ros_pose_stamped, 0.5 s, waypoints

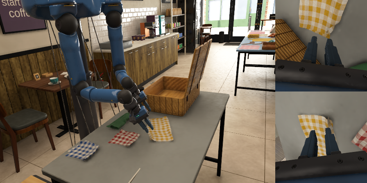R 517 -177 870, 44 25 -86, -75 -43 -50, 22. L 403 24 870, 44 24 -87, -75 -43 -50, 22. Base. Camera 996 -1052 1451, -49 80 -34, 87 49 -7
right_pose: {position: {x: 0.5174, y: -0.1767, z: 0.8698}, orientation: {x: -0.835, y: 0.485, z: -0.131, w: 0.226}}
right_gripper: {position: 0.0218}
left_pose: {position: {x: 0.4030, y: 0.0240, z: 0.8698}, orientation: {x: -0.836, y: 0.484, z: -0.132, w: 0.223}}
left_gripper: {position: 0.0219}
base: {forward: 0.0000, left: 0.0000, turn_left: 0.000}

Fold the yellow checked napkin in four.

right_pose: {position: {x: 0.5154, y: -0.1787, z: 0.8753}, orientation: {x: -0.833, y: 0.487, z: -0.132, w: 0.225}}
left_pose: {position: {x: 0.4011, y: 0.0228, z: 0.8751}, orientation: {x: -0.836, y: 0.483, z: -0.130, w: 0.223}}
base: {forward: 0.0000, left: 0.0004, turn_left: 0.000}
